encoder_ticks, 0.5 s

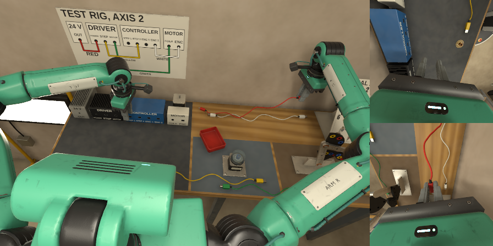R joints 120 64 -115 65 -79 98 -95, 608 -632 228, -1 0 -100, 100 6 -1, 12. L joints 108 26 -100 99 -74 87 -35, 562 67 185, 0 1 -100, -96 27 1, 26. Torso joints 561. Base. Camera -16 -96 863, 61 -7 -79, -5 -100 4
3415,2777,734,2788,1144,3159,969,12,3282,2347,913,3177,1204,3035,1655,26,561,0,0,2048

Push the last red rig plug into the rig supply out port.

3378,2663,742,2781,1195,3125,1005,0,3283,2347,914,3178,1205,3035,1656,26,560,-4,-33,1988
